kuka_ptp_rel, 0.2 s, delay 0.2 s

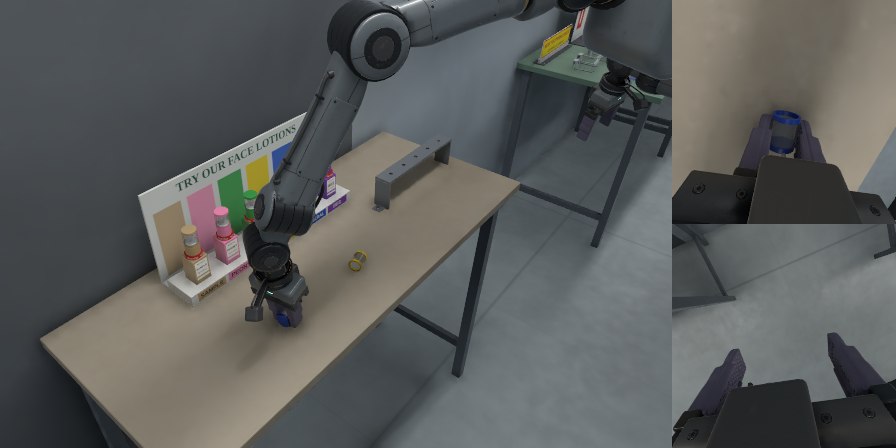R joints -29 10 -6 129 -6 -89 2, 299 -237 933, 19 -6 -98, 25 -96 11, 94. L joints 3 85 -97 60 13 33 43, 61 725 838, 12 -16 -98, -81 -59 0, 29. Torso joints 578. Base. Camera -647 919 1611, 73 -31 -60, -39 -92 0

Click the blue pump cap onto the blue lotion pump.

R: PTP_REL {A1 -0.06, A2 -0.04, A3 0.10, A4 0.05, A5 -0.01, A6 -0.01, A7 -0.09}
L: PTP_REL {A1 0.45, A2 4.23, A3 0.72, A4 6.78, A5 3.20, A6 -3.13, A7 -7.18}
L: GRIP(19.1)
